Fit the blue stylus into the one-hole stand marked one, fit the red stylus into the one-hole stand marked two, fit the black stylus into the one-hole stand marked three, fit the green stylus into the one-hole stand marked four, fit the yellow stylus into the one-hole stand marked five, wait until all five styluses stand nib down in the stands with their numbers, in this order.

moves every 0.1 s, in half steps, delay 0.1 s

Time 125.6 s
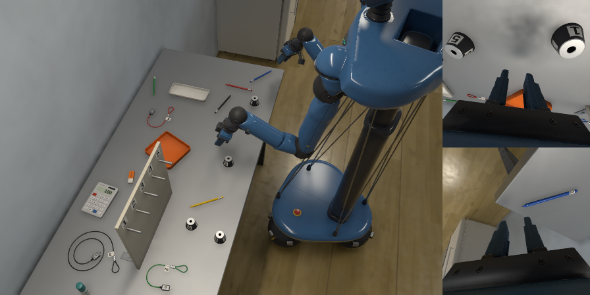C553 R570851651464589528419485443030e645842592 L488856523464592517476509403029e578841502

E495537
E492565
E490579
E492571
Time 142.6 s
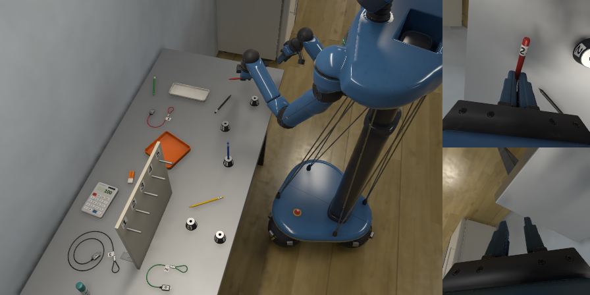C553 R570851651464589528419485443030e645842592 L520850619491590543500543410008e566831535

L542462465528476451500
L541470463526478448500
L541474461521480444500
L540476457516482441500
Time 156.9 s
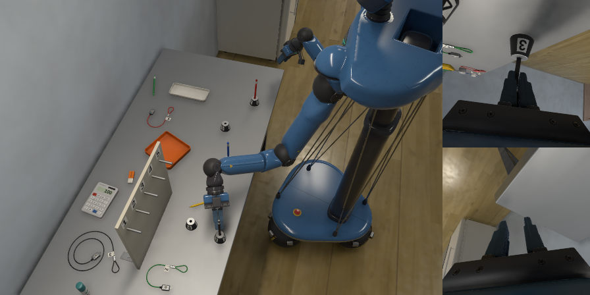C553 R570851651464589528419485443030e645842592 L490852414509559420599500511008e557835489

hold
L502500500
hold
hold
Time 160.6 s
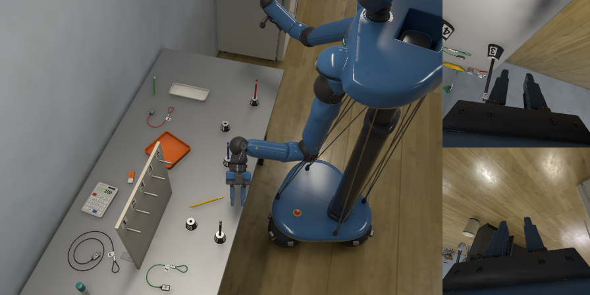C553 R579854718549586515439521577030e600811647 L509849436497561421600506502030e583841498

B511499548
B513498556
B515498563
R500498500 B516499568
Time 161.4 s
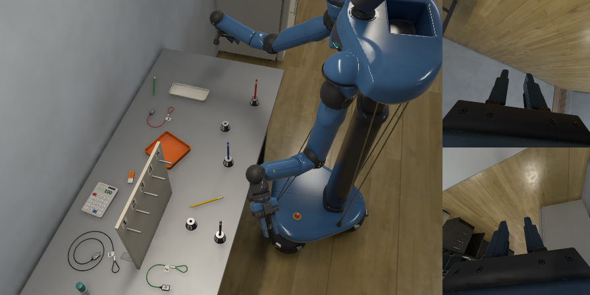C553 R507854692541586531416521550030e551811633 L542849404526561425593506537030e589841488

B518498581
B518499579
B518499577
B518499574
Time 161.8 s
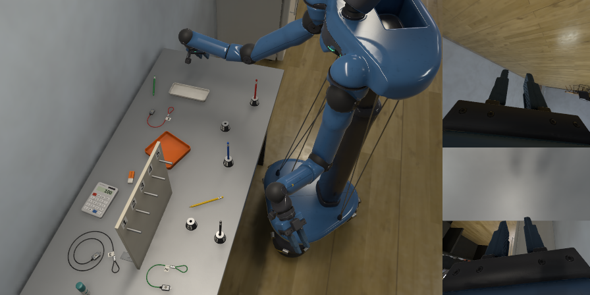C553 R465855661532586540406522528030e523811615 L570849390544561434581506559030e595841484

B516498570
B514498563
B513499557
B512499550
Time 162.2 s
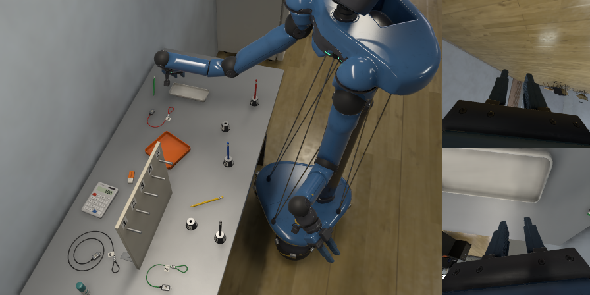C553 R436854626523586546403522507030e503811593 L596849384557561445566506575030e601841481

B510499543
B508499535
B506499525
B503499515
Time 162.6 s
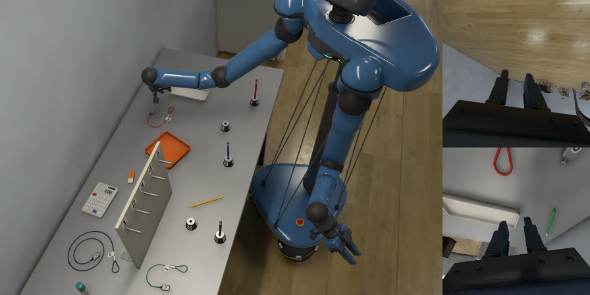C553 R423854602516586549403522494030e493811578 L614849382564561453556506583030e605841479

hold
hold
hold
hold
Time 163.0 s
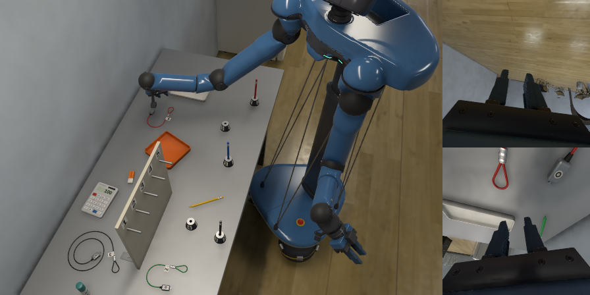C553 R420854597515586549403521492030e491811575 L617849383565561454554506584030e606841479

hold
E497501
E481501
E452500
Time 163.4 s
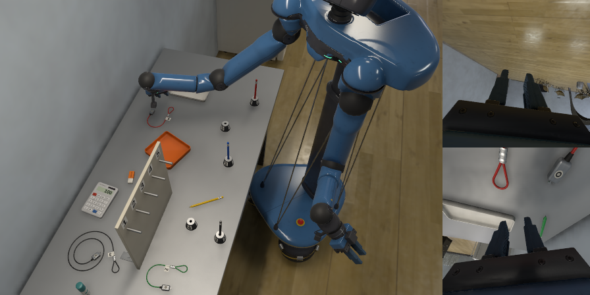C553 R420854597515586549403521492030e491811575 L617849383565561454554506584030e606841479

E421500
E403500
E405500
E429500
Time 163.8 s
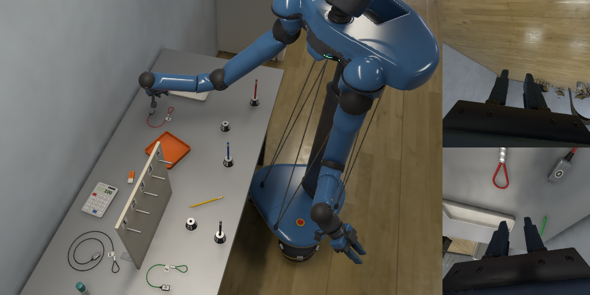C553 R420854597515586549403521492030e491811575 L617849383565561454554506584030e606841479

hold
hold
hold
hold
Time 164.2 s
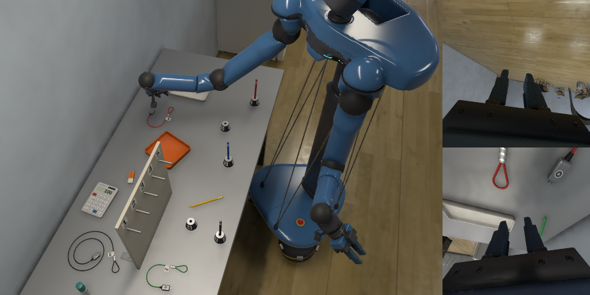C553 R420854597515586549403521492030e491811575 L617849383565561454554506584030e606841479

hold
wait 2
R488494505499500504500
R474490511498502508500
R459492519496502513500
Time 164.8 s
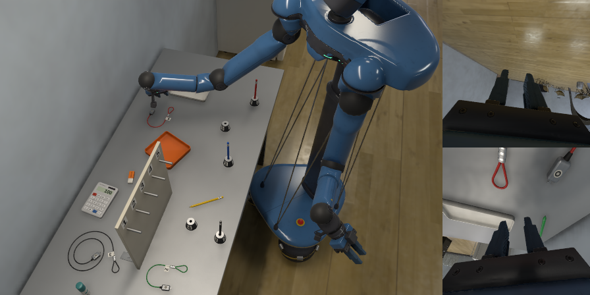C553 R419854597514586549402520491030e491810575 L617849383565561454554506584030e606841479

R447498524495502517500
R444506525492502519500
R448510522492504519500
R460510515495502515500
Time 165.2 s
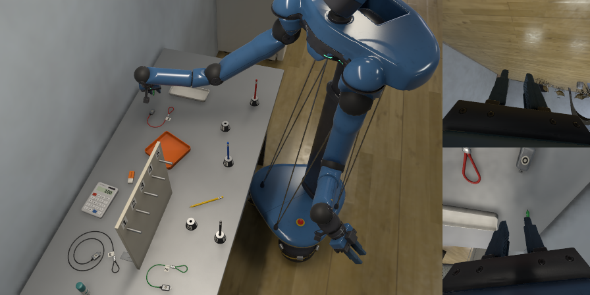C553 R409854602505589545401509493030e486805578 L617849383565561454554506584030e606841479

R474506509497500511500
R488502505498500508500
hold
hold
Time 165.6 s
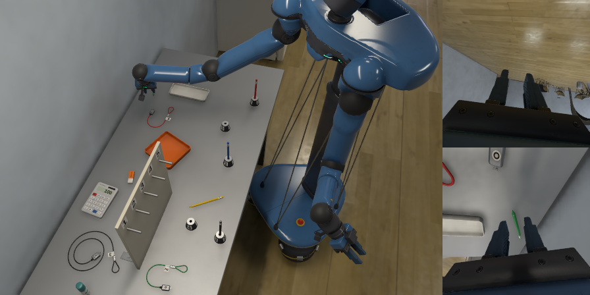C553 R403855604498591542400500494030e484802580 L617849383565561454554506584030e606841479

hold
R503512526
R505526552
R505538554
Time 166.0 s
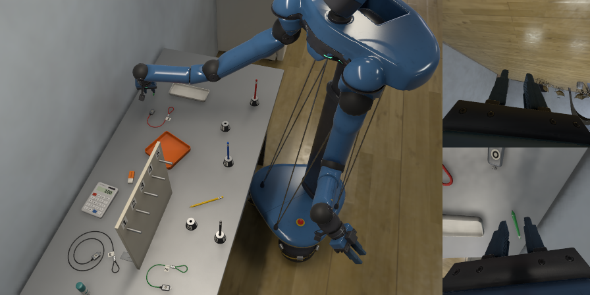C553 R403856606497591542400500494030e484802581 L617849383565561454554506584030e606841479

R504540543
R502538528
R502534513
R501524504
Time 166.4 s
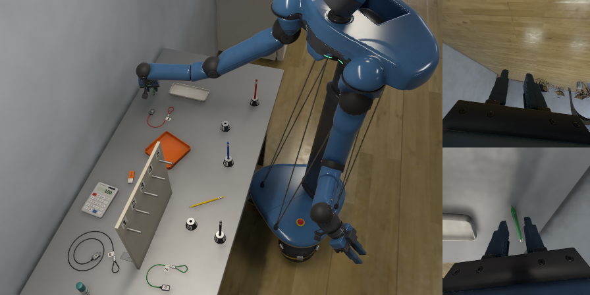C553 R404865616498591542400500494030e484802586 L617849383565561454554506584030e606841479

R500516500
R500508500
hold
hold
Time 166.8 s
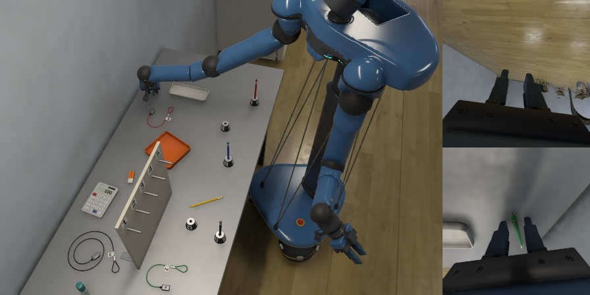C553 R404869616497591542400500494030e484801586 L617849383565561454554506584030e606841479

R500500500500500500470
hold
hold
hold
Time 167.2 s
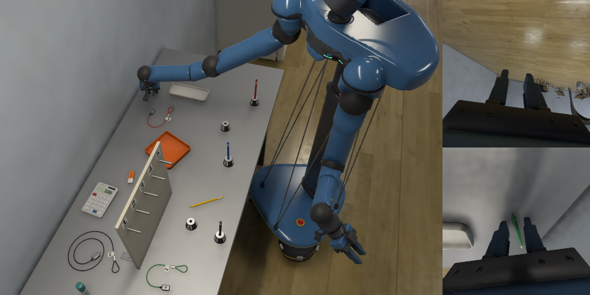C553 R404869617497591542400500494021e483801586 L617849383565561454554506584030e606841479

hold
hold
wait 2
R503484497
R507464498501504498500
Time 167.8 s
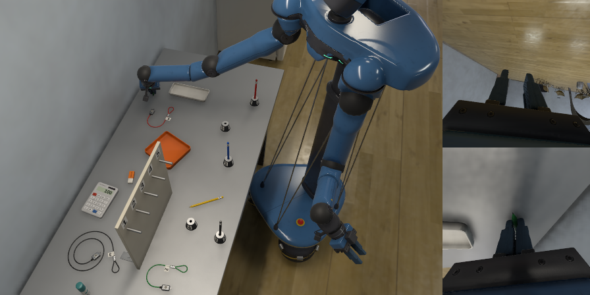C553 R404869617497591542400500494008e483801586 L617849383565561454554506584030e606841479

R520448510503512497500
R531436528505520497500
R551444553506530495500
R564456573507540496500
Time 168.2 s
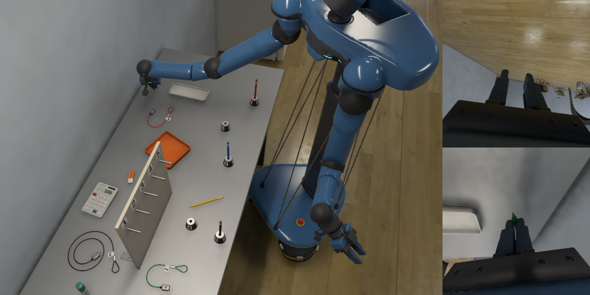C553 R407859619502590544400501502008e486804587 L617849383565561454554506584030e606841479

R567478585506544502500
R565498588503546505500
R565520584498544506500
R563536575496540505500
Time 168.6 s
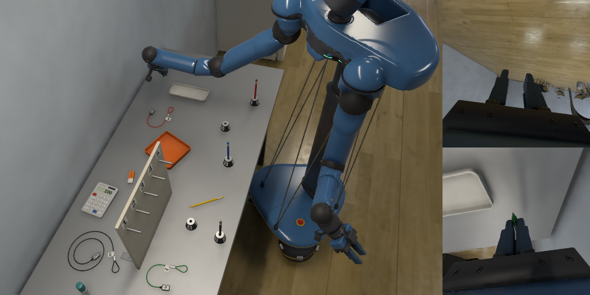C553 R421853636515589544406500533008e490808595 L617849383565561454554506584030e606841479

R549540552495526503500
R531540528496514499500
R523540515498508499500
R517540511498506499500
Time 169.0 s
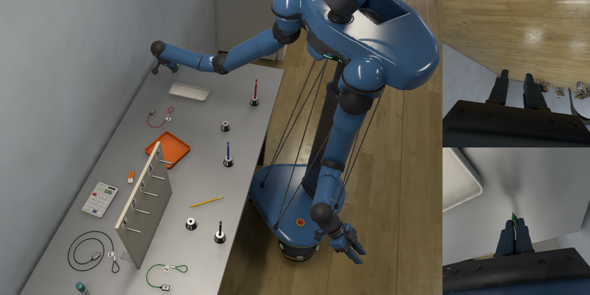C553 R432862648522590537415499552008e495811602 L617849383565561454554506584030e606841479

R511532505498504499500
R504520501500502500522
R502508501
hold
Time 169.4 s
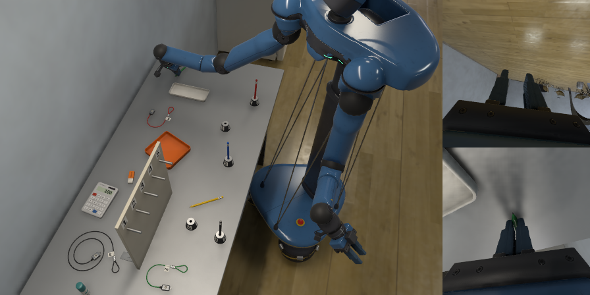C553 R434869649524590535417500555008e496812603 L617849383565561454554506584030e606841479

hold
hold
hold
hold
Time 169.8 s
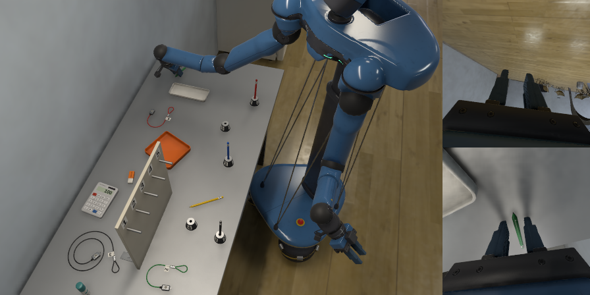C553 R434869650524590536417500555030e496812603 L617849383565561454554506584030e606841479

hold
R500482500498500501500
R500464500493502504500
R499454502482502511500
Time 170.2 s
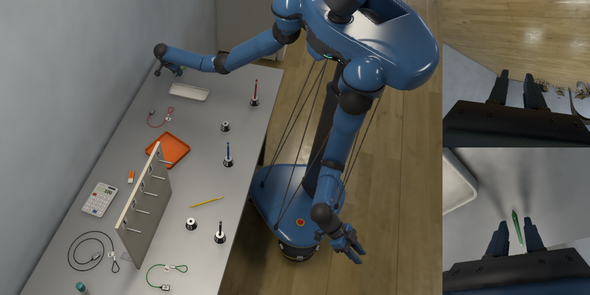C553 R434866649523591534417500555030e496812603 L617849383565561454554506584030e606841479

R503450505470502518500
R509460513460500523500
R512472522453500530500
R515480527451500531500
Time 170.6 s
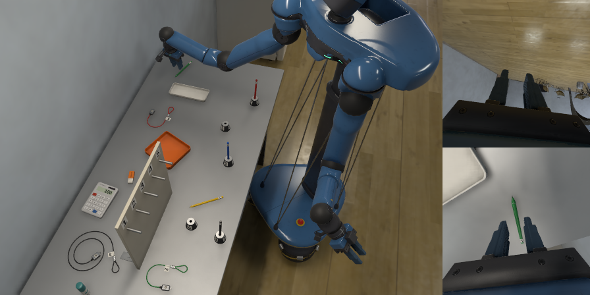C553 R435857651509599511417501556030e499813609 L617849383565561454554506584030e606841479

R514484529450498533500
R515486527452500534500
R515486527452500534500
R513490525458500529500
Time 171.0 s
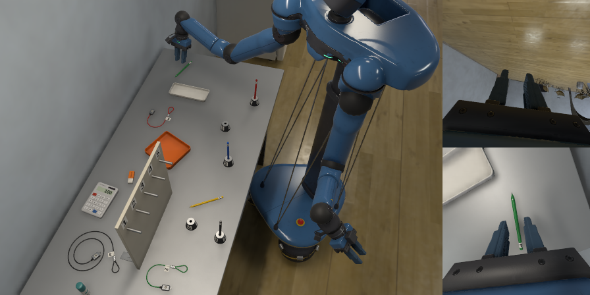C553 R438854657484595474416501555030e507813621 L617849383565561454554506584030e606841479

R511496520465502525500
R507506511473502519500
R505512506484502512500
R502508501492500506500
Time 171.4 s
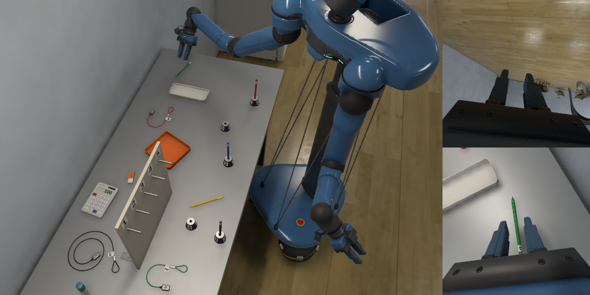C553 R440854661469582453417500555030e513811630 L617849383565561454554506584030e606841479

R500502500
hold
hold
R498514491
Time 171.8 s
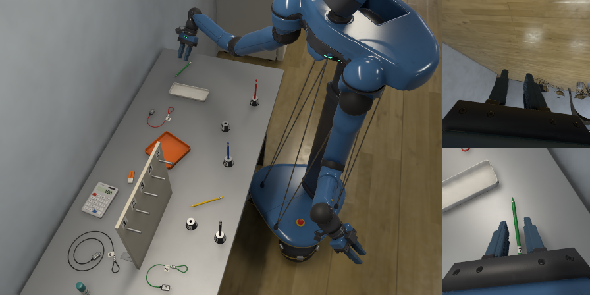C553 R440855661467581451417500555030e513811631 L617849383565561454554506584030e606841479

R496528484501502498500
R495538482
R496542486500502500500
R498540491
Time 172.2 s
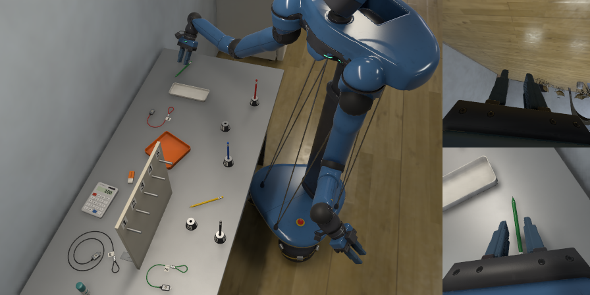C553 R440861658468581451417501556030e513813629 L617849383565561454554506584030e606841479

R499534496
R499524498
R500516500
R500508500
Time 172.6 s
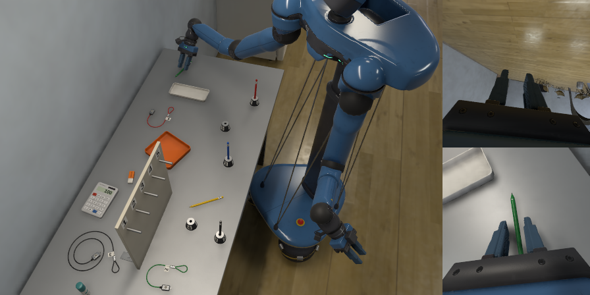C553 R439868657467581451417501556030e514813628 L617849383565561454554506584030e606841479

hold
hold
R502500501500500500470
hold
hold
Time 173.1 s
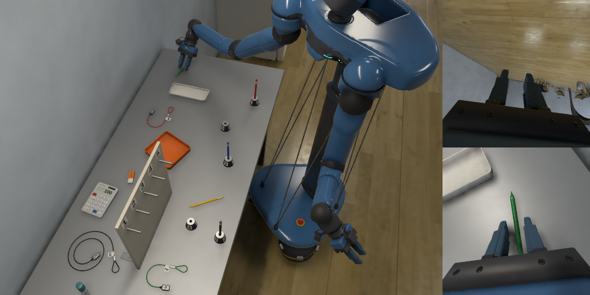C553 R439869657467581451417500556030e514813628 L617849383565561454554506584030e606841479

hold
hold
hold
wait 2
R497480497
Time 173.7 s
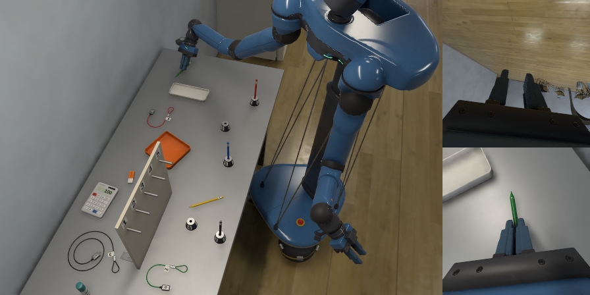C553 R439869657467581451417501556008e514814628 L617849383565561454554506584030e606841479

R491462489502498501500
R483452468502494501500
R475448444502490501500
R467448421504486499500
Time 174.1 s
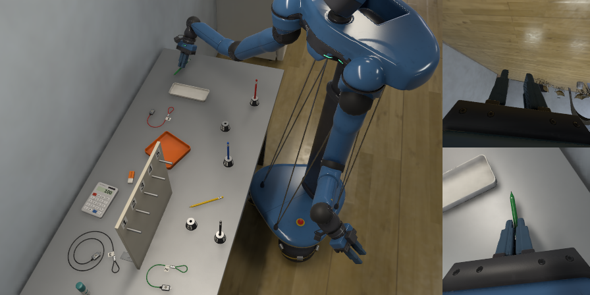C553 R437862654468581452416499555008e513815626 L617849383565561454554506584030e606841479

R466452404506484500500
R469460395508482502500
R474466392508482502500
R480468392510482503500
